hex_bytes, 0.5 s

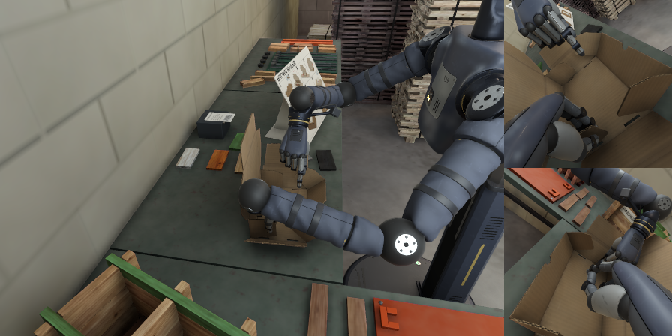R 118 603 824, -1 100 -1, -26 -1 -97, 0, tips 33 78 95, 27 106 123, 6 40 64, -10 38 59, -22 37 55. L 24 664 661, 0 100 0, -21 0 -98, 0, tips 17 -38 124, 24 -52 126, 6 -50 124, -10 -43 56, -22 -41 51. Base. Camera 1528, -2 58 82, 100 4 0

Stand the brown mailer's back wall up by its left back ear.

8CD5C1672824802716FFF800800800800800800800800800800800800800800800800800800800800800FFF800800800800800800800800800800800800800800800800800800
